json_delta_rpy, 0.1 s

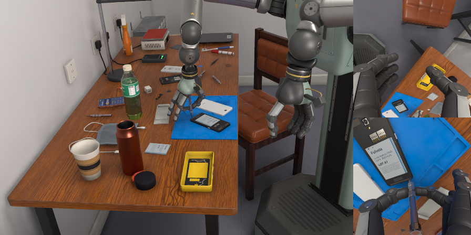R 512 -214 60, 0 -9 -100, 100 9 0, 5, tips 0 -13 129, 23 81 144, 0 10 131, -23 81 144. L 472 291 216, 18 0 -98, 98 -2 18, 52, tips 0 36 145, 23 -34 146, 0 -34 146, -23 -34 146. Base. Camera 1056 971 770, -33 -80 -49, -90 42 -8

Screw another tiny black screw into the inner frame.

{"right": {"position": {"x": -0.3, "y": 1.4, "z": 0.3}, "rotation": {"roll": 0.0, "pitch": 0.1, "yaw": 10.5}, "grip": 0.00}, "left": {"grip": 0.41}}
